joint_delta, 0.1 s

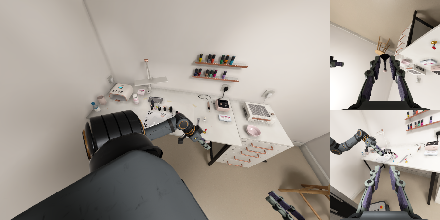R joints 8 24 79 105 -92 108, 464 -147 1049, 3 99 -14, 93 -8 -35, 25. L joints -18 27 121 54 -64 -10, 441 166 997, 46 -54 -71, 43 83 -35, 25. Torso joints 868. Camera 96 66 1600, 37 56 -75, 83 -55 0

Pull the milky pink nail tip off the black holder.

R527416444512443510500 L546446498573411402490
